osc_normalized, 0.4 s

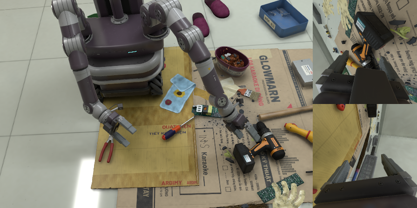R 540 50 148, 60 74 -31, -3 41 91, 94. L 538 562 110, 34 57 -74, -57 -50 -65, 94. Camera 1331 279 1335, -63 -7 -77, -1 100 -9

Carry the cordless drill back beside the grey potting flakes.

[-0.001, -0.001, 0.000, 0.000, 0.000, 0.000, -1.00, -0.093, -0.104, 0.271, 0.008, -0.006, -0.004, -1.00]
